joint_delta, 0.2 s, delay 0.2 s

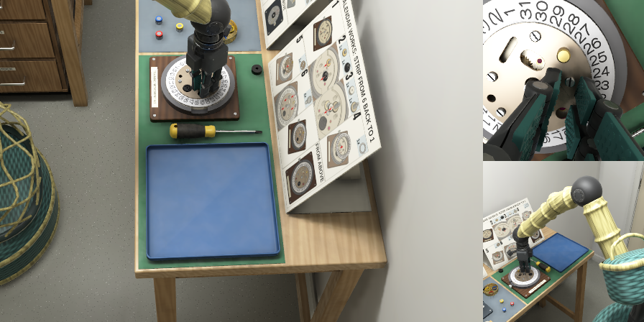R joints 148 7 -1 105 -9 -43 -26, 722 -289 55, -2 -1 -100, 47 -88 0, 17. Torso joints 556. Camera 477 -1299 1396, 18 50 -85, 97 -23 7

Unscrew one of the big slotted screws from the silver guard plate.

R500489493501517501534492
